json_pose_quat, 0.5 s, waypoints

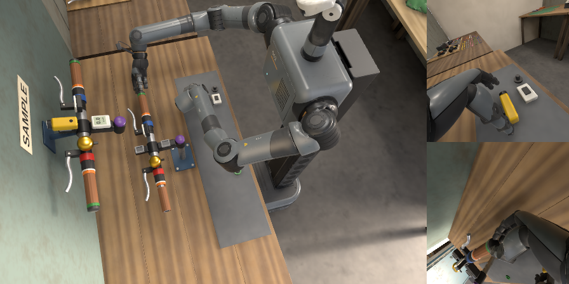R 593 -277 1021, -1 100 0, 26 0 -97, 15, tips 17 29 123, 25 59 123, 6 63 123, -13 40 64. L 340 -236 915, -34 0 -94, 2 100 0, 93, tips 17 8 123, 29 -101 125, 6 -102 125, -13 -40 67. Base. Camera 521 539 2210, -13 -39 -91, -97 25 3
{"right": {"position": [0.593, -0.277, 1.021], "rotation": [0.701, -0.701, -0.097, -0.089], "gripper": 0.015, "thumb": [0.017, 0.029, 0.123], "index": [0.025, 0.059, 0.123], "middle": [0.006, 0.063, 0.123], "ring": [-0.013, 0.040, 0.064]}, "left": {"position": [0.340, -0.236, 0.915], "rotation": [0.172, -0.011, -0.985, 0.000], "gripper": 0.093, "thumb": [0.017, 0.008, 0.123], "index": [0.029, -0.101, 0.125], "middle": [0.006, -0.102, 0.125], "ring": [-0.013, -0.040, 0.067]}, "base": [0.000, 0.000, 0.000]}

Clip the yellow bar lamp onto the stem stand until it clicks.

{"right": {"position": [0.592, -0.284, 1.020], "rotation": [0.702, -0.700, -0.097, -0.089], "gripper": 0.037, "thumb": [0.017, 0.020, 0.123], "index": [0.026, 0.073, 0.125], "middle": [0.006, 0.074, 0.124], "ring": [-0.013, 0.040, 0.067]}, "left": {"position": [0.338, -0.238, 0.914], "rotation": [0.173, -0.016, -0.985, -0.001], "thumb": [0.017, 0.008, 0.124], "index": [0.028, -0.101, 0.125]}, "base": [0.000, 0.000, 0.003]}
